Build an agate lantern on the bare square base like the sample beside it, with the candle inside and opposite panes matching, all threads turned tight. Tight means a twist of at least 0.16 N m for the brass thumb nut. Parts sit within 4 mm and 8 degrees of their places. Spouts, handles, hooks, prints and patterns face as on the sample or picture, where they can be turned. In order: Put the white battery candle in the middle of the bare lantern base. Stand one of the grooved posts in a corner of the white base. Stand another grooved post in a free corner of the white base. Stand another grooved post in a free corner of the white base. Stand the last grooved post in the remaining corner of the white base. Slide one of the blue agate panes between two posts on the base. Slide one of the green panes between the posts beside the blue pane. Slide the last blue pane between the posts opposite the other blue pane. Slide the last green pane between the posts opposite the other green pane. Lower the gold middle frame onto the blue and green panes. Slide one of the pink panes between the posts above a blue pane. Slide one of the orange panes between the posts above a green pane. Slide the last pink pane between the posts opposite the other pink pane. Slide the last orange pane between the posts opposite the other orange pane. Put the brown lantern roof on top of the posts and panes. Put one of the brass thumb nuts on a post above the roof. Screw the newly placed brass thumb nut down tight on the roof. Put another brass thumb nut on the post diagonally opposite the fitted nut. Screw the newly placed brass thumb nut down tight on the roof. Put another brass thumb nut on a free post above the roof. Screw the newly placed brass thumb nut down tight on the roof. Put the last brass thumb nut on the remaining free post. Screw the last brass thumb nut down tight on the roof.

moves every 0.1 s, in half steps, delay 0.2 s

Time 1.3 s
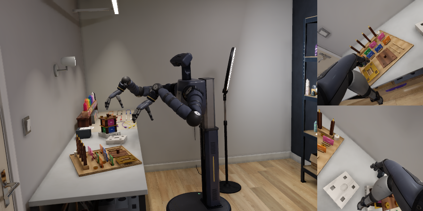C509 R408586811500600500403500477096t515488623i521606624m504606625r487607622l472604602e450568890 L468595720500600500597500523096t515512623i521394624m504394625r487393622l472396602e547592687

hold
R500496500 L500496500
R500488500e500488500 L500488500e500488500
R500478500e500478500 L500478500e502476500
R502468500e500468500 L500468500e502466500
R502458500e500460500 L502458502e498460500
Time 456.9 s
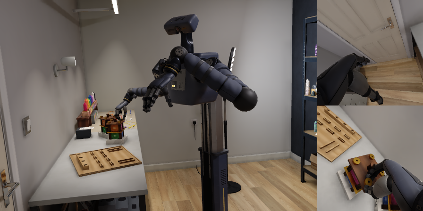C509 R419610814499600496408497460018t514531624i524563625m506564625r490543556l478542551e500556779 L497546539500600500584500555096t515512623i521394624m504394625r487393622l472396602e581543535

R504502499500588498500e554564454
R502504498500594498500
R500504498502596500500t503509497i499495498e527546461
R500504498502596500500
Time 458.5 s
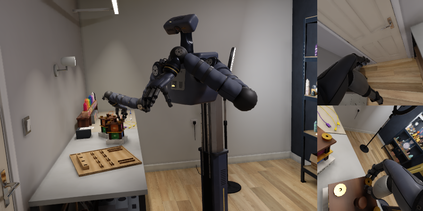C509 R419610814501600501581499559018t515530624i524563625m506563625r490543556l478542551e465572754 L497546539500600500584500555096t515512623i521394624m504394625r487393622l472396602e582543535

hold
Ri499496499
R500500500500496500500t500505499i500498499m500498499
R500500500498494500500t500499500i500501500m500501500
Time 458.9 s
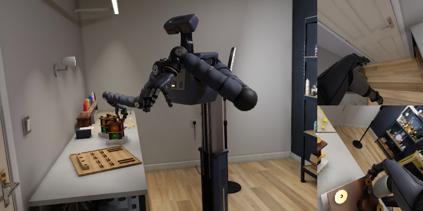C509 R419610814501600501584498555018t515530624i524563625m506564625r490543556l478542551e463571754 L497546539500600500584500555096t515512623i521394624m504394625r487393622l472396602e582543535

R500500500498494500500t500498500i500502500m500502500
R500500500500494500500t500497500i500503500m500503500
R500500498500492500500t500496500i500503500m500504500
R500500498500490500500t500497500m500503500
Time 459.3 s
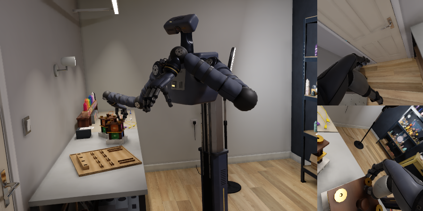C509 R419610814501600501581499558022t515528624i524565625m506566625r490543556l478542551e464572754 L497546539500600500584500555096t515512623i521394624m504394625r487393622l472396602e582543535

R500500500500476500500t500497500r500499502l500499501
R500500502502456500500i500501500r500498506l501498506
R502500500502428502500i500502500r500498504l500498504
R502500500500402502500i500502501r500499507
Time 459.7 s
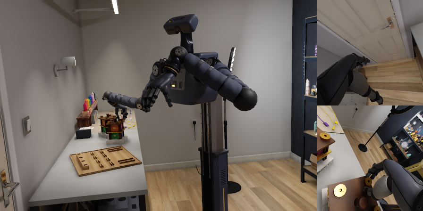C509 R419610814501600501568498573028t514525624i524567625m506569625r490542558l478541552e470575754 L497546539500600500584500555096t515512623i521394624m504394625r487393622l472396602e582543535

R504498501500390500500r500499505l501499503e614524523
R502498500500388500500r500499505l501499503
R502500500500388500500r500500502
R500500500500390500500r500500501l500500502e598478535
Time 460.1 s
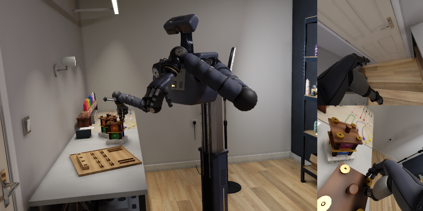C509 R419610814500600501496499600030t514524624i524569626m506569625r490540565l479539557e493581758 L497546539500600500584500555096t515512623i521394624m504394625r487393622l472396602e582543535

R500500500500390502500
R500498502498390502500
R501498504498396502500
R499498504500404502500l500500501
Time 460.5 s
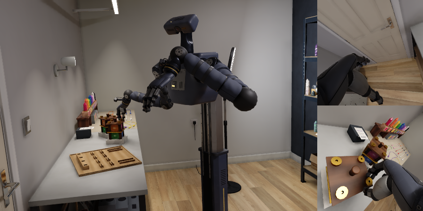C509 R419610813500600501423500563030t514524624i524569626m506569625r490540566l479539559e511574766 L497546539500600500584500555096t515512623i521394624m504394625r487393622l472396602e582543535

R499498504500408502500e488458535
R499494504498408502500
R498492502498410502500
R498498500500418502500
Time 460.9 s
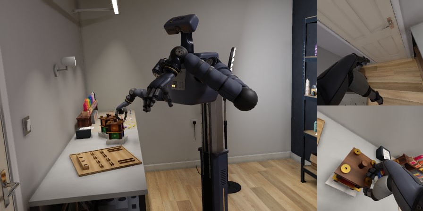C509 R420609814499600500400499497030t514524624i524569626m506569625r490540566l478539560e510563774 L497545539500600500584500555096t515512623i521394624m504394625r487393622l472396602e582543535

R498506500500436502500
R498506500500466500500
hold
hold
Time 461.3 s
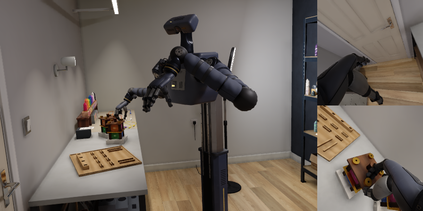C509 R419610814498600499412498453030t514524624i524569626m506569625r490540566l478539560e499558778 L497545540500600500584500555096t515512623i521394624m504394625r487393622l472396602e582543535

R502498500
hold
Rt501502500i500497500m500499500
Rt501505500i500494500m500496500
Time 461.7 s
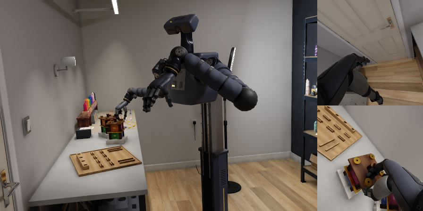C509 R419609814499600499412499452030t514524624i524569626m506569625r490540566l478539560e498558778 L497546539500600500584500555096t515512623i521394624m504394625r487393622l472396602e582543535

Ri500494500
R502500500t500504500m500496500
Rm500499500
Rt500505498i499496498m500498499r500500498l501501498
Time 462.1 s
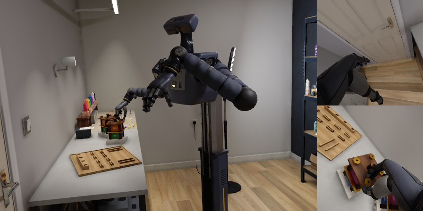C509 R419609814499600499412499452021t515529624i524564626m506565625r490540566l478539560e498558778 L497546539500600500584500555096t515512623i521394624m504394625r487393622l472396602e582543535

Rt500504499i499496499m500499499r500500497
R500500500500520500500t501504499l501500497
R500500500500548500500t501505499m500498499r500500497l500500497
R502500498500572500500t501506499r500500497e554548471
R504500499500588500500t501507498i499496498m500497499r500500497l500500498e551554460
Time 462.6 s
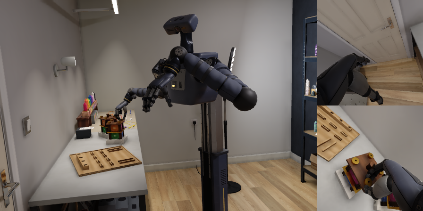C509 R419610814499600500405499468019t515530624i524563626m506564624r490540563l479539557e503560777 L497546540501600500584500555096t515512623i521394624m504394625r487393622l472396602e582543535

R502500498500596500500t501508498i499495498r500500497l501501498
R500500498500596500500t502508498i499494498m500496499l501501498e525540465
R500500498500598500500r500501497l500501498
R500500500500604500500l500500498
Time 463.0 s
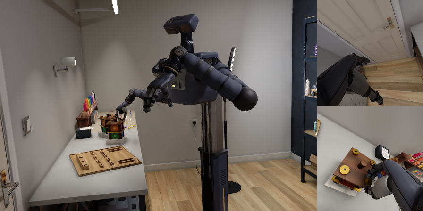C509 R419610814499600501407499536018t514531624i524564625m506565625r490540559l479540554e512571769 L497546539500600500584500555096t515512623i521394624m504394625r487393622l472396602e582543535

R500500500500610500500l500501498
R500500498500614498500r499501498
R500500498500614498500
R500500500500612498500
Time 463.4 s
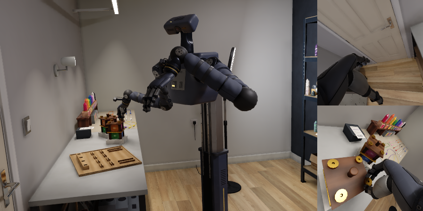C509 R419610814499600501462499593018t516531624i524564625m506564625r490541557l479541552e502580759 L497545539500600500584500555096t515512623i521394624m504394625r487393622l472396602e582543535

R500500500500612498500i499493498r500502499l500501499
R500500500498612498500
R500500500498608498500e388460490
R500500500500592498500
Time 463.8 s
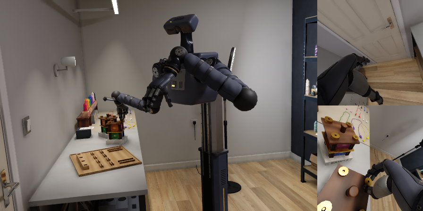C509 R419610814500600501545499589018t516531624i524563625m506564625r490543556l478542551e477580753 L497546539500600500584500555096t515512623i521394624m504394625r487393622l472396602e582543535

R502500500500568498500
R502498498500536498500
hold
hold
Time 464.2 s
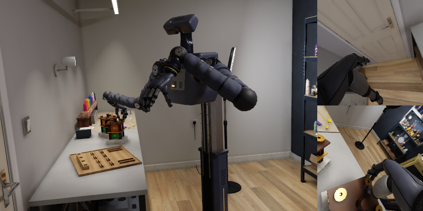C509 R419610814501600501583498555018t516531624i524563625m506564625r490543556l478542551e462572752 L497546540500600500584500555096t515512623i521394624m504394625r487393622l472396602e582543535

Rt500508498i499495499
R502500500500498500500t500504499i499498499m500499499
R502500500500494502500t500499500i500501500m500501500
R502500500500492502500t500498500i500502500m500502500
R502500500500494500500t500497500i500503500m500503500
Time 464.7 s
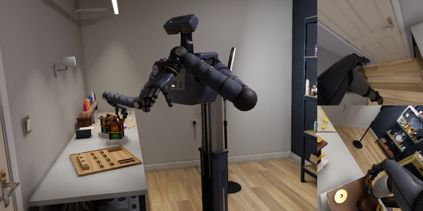C509 R419610814501600501582499557019t516530624i524564625m506564624r490543556l478542551e463572752 L497546539500600500584500555096t515512623i521394624m504394625r487393622l472396602e582543535

R500498500500494500500t500497500i500503500m500504500
R500498500500490500500m500502500
R500500500500476500500
R500502500500456500500t500499500i500502500m500501500r500498504l500498503
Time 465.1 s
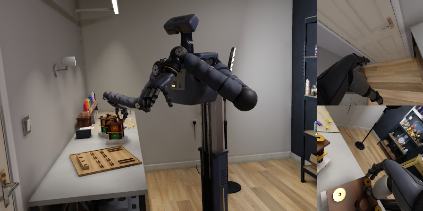C509 R419609814501600501579499561026t516526624i524567625m506568624r490543556l478542551e465573752 L497546539500600500584500555096t515512623i521394624m504394625r487393622l472396602e582543535

R500500500500428500500m500501501l500499503
R502500500500402500500t499499500r500498507l501498506e603536515
R504500501500390500500t499499500r500500504l500499503
R504498501500388502500r500500503l501498504
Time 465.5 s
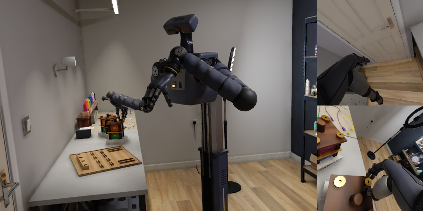C509 R419610814501600501538499593028t516526624i524569625m506569625r490541560l478541554e480580754 L497546539501600500584500555096t515512623i521394624m504394625r487393622l472396602e582543535

R502498500500388502500r500500502l501499503e608496526
R500500500500390502500r500500502
R500500502500390502500r500500502l500500502
R500500502498390502500r500500502
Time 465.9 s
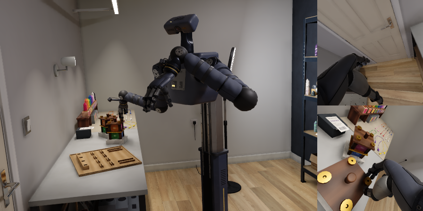C509 R420610814500600501455499589029t515525624i524569625m506569625r490541564l479539558e503580760 L497545539500600500584500555096t515512623i521394624m504394625r487393622l472396602e582542535

R499498504498394502500
R499498504500400502500r500499501
R499496504498404502500
R499492504498404502500e461460535
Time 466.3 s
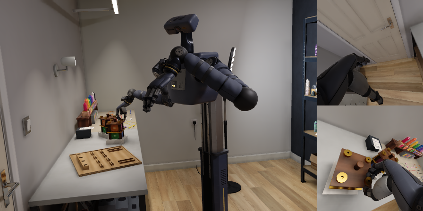C509 R420610814500600501405500530029t515525624i524569625m506569625r490541566l479539559e512569770 L497545540500600500584500555096t515512623i521394624m504394625r487393622l472396602e582542535

R498492504498408502500
R496500499500420502500
R496504499500442502500
R500504500500472502500
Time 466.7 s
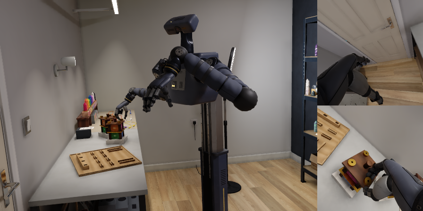C509 R419609814499600500407499464029t515525624i524569625m506569625r490540566l479539559e502561777 L497546540500600500584500555096t515512623i521394624m504394625r487393622l472396602e582543535

hold
hold
hold
hold
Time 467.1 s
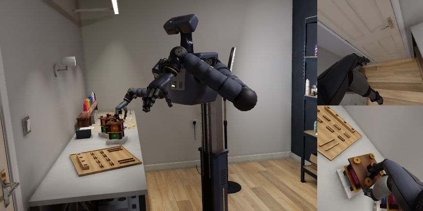C509 R419609814498600499412498453029t515525624i524569625m506569625r490540566l479539559e498559777 L497546539500600500584500555096t515512623i521394624m504394625r487393622l472396602e582543535

hold
R500502500
R500502500
hold
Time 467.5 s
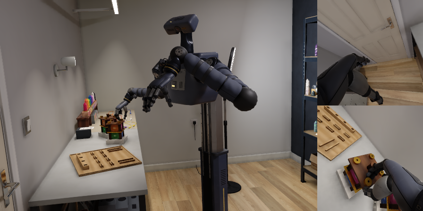C509 R419610814498600499412498453029t515525624i524569625m506569625r490540566l479539559e498559777 L497546540500600500584500555096t515512623i521394624m504394625r487393622l472396602e582543535

hold
hold
R498500500500500498500t500504500i499495500m500495500
hold
R498498498m500495500
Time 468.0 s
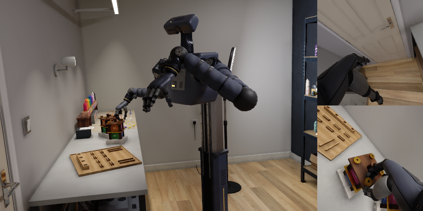C509 R419610814499600499412499453028t515525624i524568625m506568626r490540566l479539559e498559777 L497546539500600500584500555096t515512623i521394624m504394625r487393622l472396602e582543535

Rt500503500i500497500m500497500
R502500500t500502500i500499500m500498499
R502500500500504500500t501506498i500497499m500497498r500500498l500500498
R502500500500528500500t501506498r500500497l501500497
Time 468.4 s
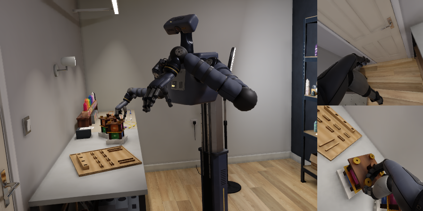C509 R419609814499600499412499453020t515529624i524564626m506564626r490540566l479539559e498559777 L497546539500600500584500555096t515512623i521394624m504394625r487393622l472396602e582543535

R502500500500556500500t501507499i499495499m500495499
R502500500500576500500t501507499r500500497l501501497
R504500499500586500500t501508499r500500497
R504500499500592500500t501508498i499495499m500495498l501500498
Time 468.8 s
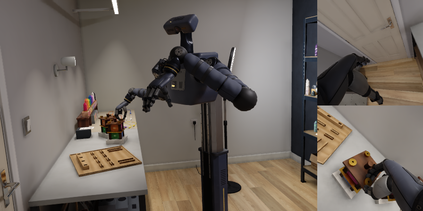C509 R419610814499600500401499488018t515530624i523564625m507563625r490540563l479539556e507564775 L497546540500600500584500555096t515512623i521394624m504394625r487393622l472396602e582543535

R500500498500594500500t501509497i499494498r500500497l500500498e524536469
R500502498500596500500i499493498m499494497l500500498
R500502498500602500500r500501497l500500498
R500500500500610500500l500501498
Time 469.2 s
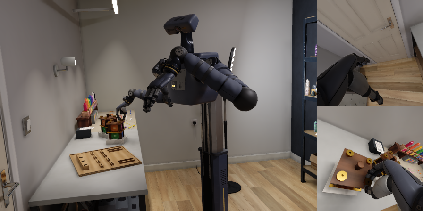C509 R419610814499600500416499555018t515530624i523564625m507563625r490540559l479540554e512571768 L497545540500600500584500555096t515512623i521394624m504394625r487393622l472396602e582543535

R500500500500612500500
R500500498500612498500t501510498m500495499r499501498
R500500500498614498500
R500500500498614498500l500501499
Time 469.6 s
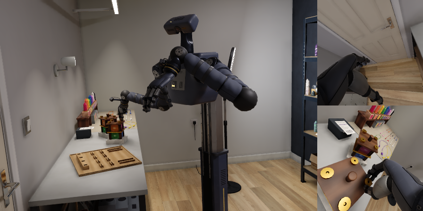C509 R419610814499600501484499599018t515530624i523563625m506562625r490541557l479541552e498580759 L497546539500600500584500555096t515512623i521394624m504394625r487393622l472396602e582543535

R500500498498612498500e383476483
R500500498498606498500m500496498r500502499
R500500500498590498500
R500500498500566498500
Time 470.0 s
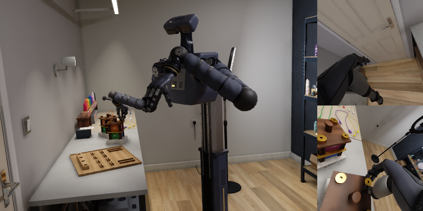C509 R419610814499600501563500578018t515530624i523563625m506562625r490542556l478542551e473576755 L497546539500600500584500555096t515512623i521394624m504394625r487393622l472396602e582542535

R502500498500534498500
hold
hold
hold
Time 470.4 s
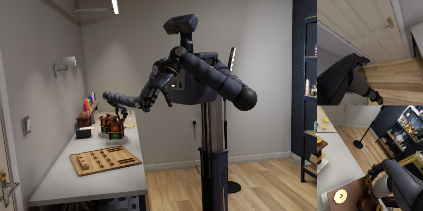C509 R419610814501600501583499555018t515530624i523563625m506562625r490543556l478542551e464571754 L497546540500600500584500555096t515512623i521394624m504394625r487393622l472396602e582543535

R500500500500498500500t501507498i500496499m500497499
R500500500500494500500t500502500i500499500m500499500
R500500498500492500500t500499500i500501500m500501500
R502500498500494498500t500498500i499503500m500503500
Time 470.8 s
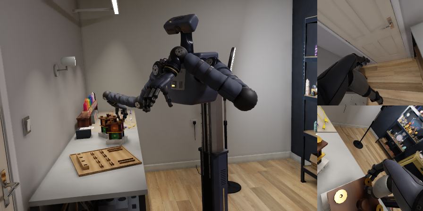C509 R419610814501600501582499557018t515530624i524563625m506562625r490543556l478542551e464572754 L497546539500600500584500555096t515512623i521394624m504394625r487393622l472396602e582543535

R500500500498494498500t500497500i500504500m500504500
R500500500498490500500t500496500i500504500m500505500
R500498500500476502500m500504500
R502500500502458502500r500499502l500499501
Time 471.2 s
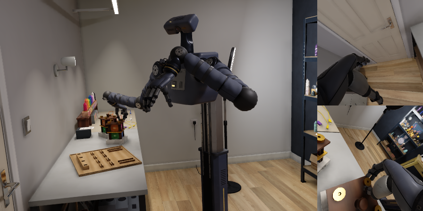C509 R419610814501600500579499562026t515526624i524567626m506566625r490543556l478542551e466573754 L497546539500600500584500555096t515512623i521394624m504394625r487393622l472396602e582543535

R502500502502428502500r500498506l501498505e577534512
R502500500500402500500m500501500r500498504l500498504
R502498500500390500500r500498507
R502498500500388500500l500499505e612506524
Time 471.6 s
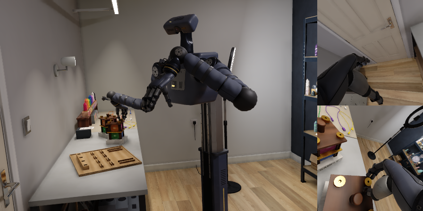C509 R419610814501600501538499593029t515524624i524569626m506569625r490541560l478540554e481579756 L497546539501600500584500555096t515512623i521394624m504394625r487393622l472396602e582543535

R502500500500388500500r500500505
R500500502500388502500r500500502
R500500502500390502500r500500501
R500498502500392502500
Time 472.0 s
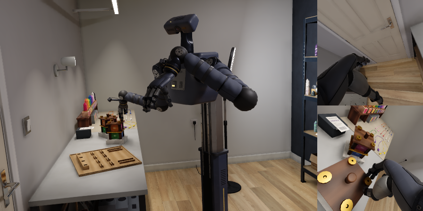C509 R419610814500600501455499589030t515524624i524569626m506569625r490540565l478539559e504578762 L497546539500600500584500555096t515512623i521394624m504394625r487393622l472396602e582543535

R500500502498396502500
R499498504498404502500
R498496504500408502500
R498494504500408502500
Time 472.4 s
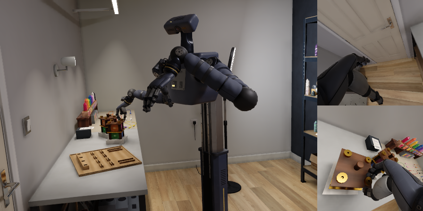C509 R420610814500600501405500531030t515524624i524569626m506569625r490540566l478539559e513567771 L497545539500600500584500555096t515512623i521394624m504394625r487393622l472396602e582543535

R500494502498410502500
R498500500498420502500
R496504499500438502500
R498504500500466502500
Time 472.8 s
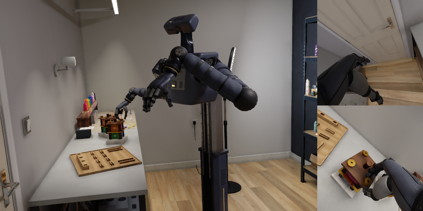C509 R420609814499600500406499467030t515524624i524569626m506569625r490540566l478539559e503559777 L497545539500600500584500555096t515512623i521394624m504394625r487393622l472396602e582543535

hold
hold
hold
hold
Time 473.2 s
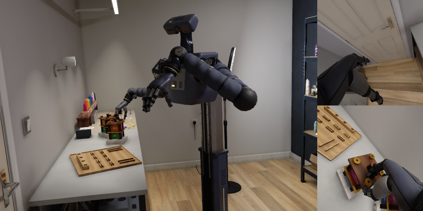C509 R419610814498600499412498453030t515524624i524569626m506569625r490540566l478539559e499558778 L497546539500600500584500555096t515512623i521394624m504394625r487393622l472396602e582543535

R498502500502500498500t500505500i500495500m500495500
R498502502
R498500502500500498500t500505500i500494500m500495500
R500500500i500498500m500499500
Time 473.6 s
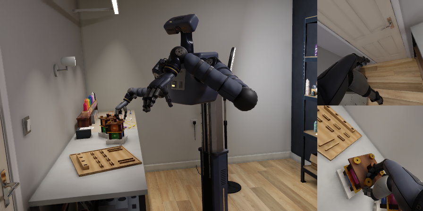C509 R419610814499600500412499453023t515528625i524565626m506566625r490540566l478539559e499557778 L497546539500600500584500555096t515512623i521394624m504394625r487393622l472396602e582543535

Rt500506498i500497499m500498499r500500499l501501499
R502500500500504500500t501510497i499495498m500496498r500500497l501501497
R500500500500528500500t501511497
R500500498500556500500i499493498m500495498r500500497e551532482
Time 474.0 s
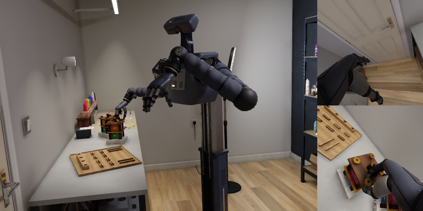C509 R419610814499600500411499454019t515530624i524564625m506564625r490540565l479539558e499557778 L497546539500600500584500555096t515512623i521394624m504394625r487393622l472396602e582543535

R502500498500576500500m500496499r500500497l501500498e555552467
R504500499500590500500l501501498
R502500498500596500500r500500497l500500498e541542465
R500500498500594500500r500500497l500500498
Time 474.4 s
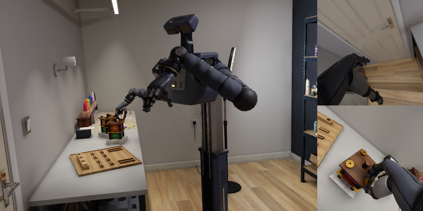C509 R419610814500600500400500506018t515531624i524564625m506563625r490540561l479540555e510566773 L497546539500600500584500555096t515512623i521394624m504394625r487393622l472396602e582543535

R500500498500596500500
R500500498500604500500t502510497r500501497l500501498
R500500500500610500500
R500500500500612498500
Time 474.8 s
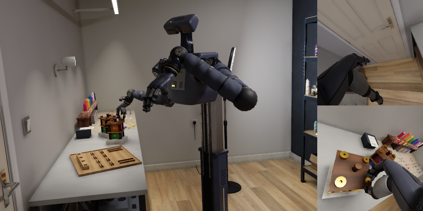C509 R419610814499600500430499572018t515531624i524564625m506563625r490540558l479540553e510575765 L497545540500600500584500555096t515512623i521394624m504394625r487393622l472396602e582543535

R500500500500614498500r500501499l500501499
R500500500500614498500
R500500500498612498500
R500500500498612498500t503510497r499501499
